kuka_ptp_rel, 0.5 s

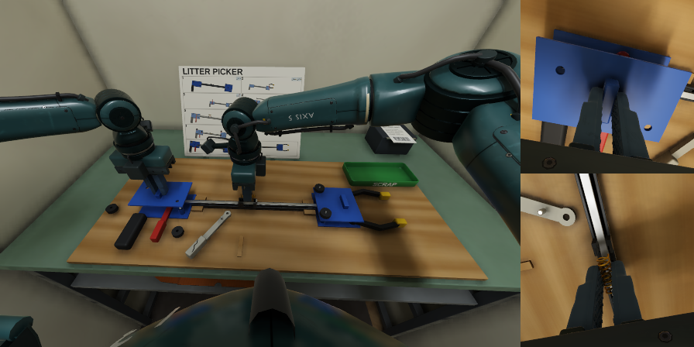R joints 103 4 -108 85 -74 75 -13, 436 49 66, -1 0 -100, 100 0 -1, 10. L joints 111 58 -116 110 98 -79 50, 430 270 81, 0 0 -100, 1 -100 0, 11. Torso joints 328. Base. Head 2 43. Camera 112 3 441, 73 3 -68, 4 -100 0

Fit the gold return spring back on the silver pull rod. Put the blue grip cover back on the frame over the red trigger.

R: PTP_REL {A1 -1.67, A2 1.97, A3 -0.41, A4 2.16, A5 -1.88, A6 -3.75, A7 0.46}
R: GRIP(0.0)
L: PTP_REL {A1 -1.18, A2 -0.09, A3 -0.36, A4 -0.12, A5 -0.99, A6 1.12, A7 0.09}
L: GRIP(0.0)
